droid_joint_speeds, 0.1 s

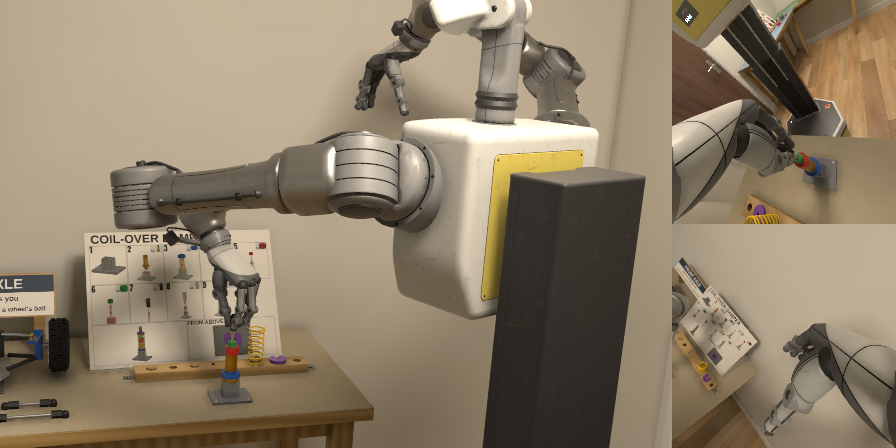R joints 94 74 -47 111 -94 98 -122, 525 -206 583, 0 0 -100, 100 0 0, 104, tips 9 -10 133, 25 112 135, 7 113 135, -11 113 131. L joints 68 41 -72 91 114 -91 -104, 553 127 161, 1 -1 -100, 96 27 1, 1, tips 17 -43 133, 27 -62 135, 6 -58 134, -12 -47 60. Torso joints 831. Base. Camera -838 1092 734, 74 -64 -21, -65 -76 6

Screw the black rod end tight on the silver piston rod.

[-0.01, 0.01, 0.00, 0.00, 0.00, -0.01, -0.01, 0.00, 0.000, 0.000, 0.000, 0.000, 0.000, 0.000, 0.000, 0.000, 0.000, 0.000, 0.000, 0.000, 0.00, -0.01, 0.00, -0.01, 0.00, 0.00, 0.00, 1.00, 0.000, 0.000, 0.000, 0.000, 0.000, 0.000, 0.000, 0.000, 0.000, 0.000, 0.000, 0.000, 0.000, 0.000, 0.000, 0.00]
